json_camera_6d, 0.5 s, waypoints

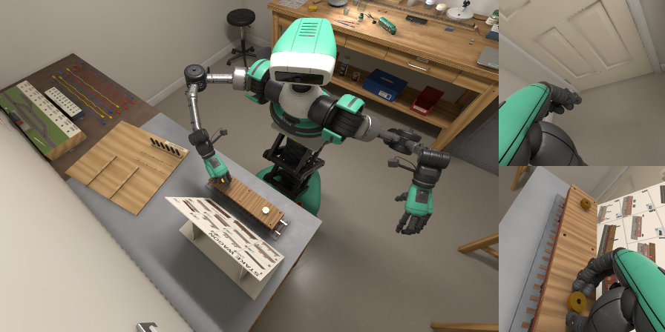R -111 56 1032, 8 57 82, 59 64 -50, 27, tips 15 26 124, 23 68 125, 7 68 125, -10 40 65, -21 39 59. L 519 167 810, 6 54 84, 25 -82 51, 96, tips 15 12 123, 21 -106 124, 4 -106 125, -13 -107 122, -28 -104 102. Base. Camera 1826, -5 -55 -84
{"right": {"position": [-0.111, 0.056, 1.032], "rotation": [0.806, -0.517, 0.287, 0.586, 0.637, -0.501], "gripper": 0.027, "thumb": [0.015, 0.026, 0.124], "index": [0.023, 0.068, 0.125], "middle": [0.007, 0.068, 0.125], "ring": [-0.010, 0.040, 0.065], "little": [-0.021, 0.039, 0.059]}, "left": {"position": [0.519, 0.167, 0.810], "rotation": [-0.968, -0.177, 0.178, 0.245, -0.821, 0.515], "gripper": 0.096, "thumb": [0.015, 0.012, 0.123], "index": [0.021, -0.106, 0.124], "middle": [0.004, -0.106, 0.125], "ring": [-0.013, -0.107, 0.122], "little": [-0.028, -0.104, 0.102]}, "base": [0.000, 0.000, 0.000]}

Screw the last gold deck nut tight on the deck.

{"right": {"position": [-0.111, 0.058, 1.032], "rotation": [-0.141, -0.828, 0.543, 0.985, -0.173, -0.006], "gripper": 0.027, "thumb": [0.015, 0.026, 0.124], "index": [0.023, 0.069, 0.125], "middle": [0.007, 0.068, 0.125], "ring": [-0.010, 0.040, 0.066], "little": [-0.021, 0.039, 0.058]}, "left": {"position": [0.520, 0.168, 0.810], "rotation": [-0.968, -0.177, 0.178, 0.245, -0.822, 0.514], "gripper": 0.096, "thumb": [0.015, 0.012, 0.123], "index": [0.021, -0.106, 0.124], "middle": [0.004, -0.106, 0.125], "ring": [-0.013, -0.107, 0.122], "little": [-0.028, -0.104, 0.102]}, "base": [0.000, 0.000, 0.000]}
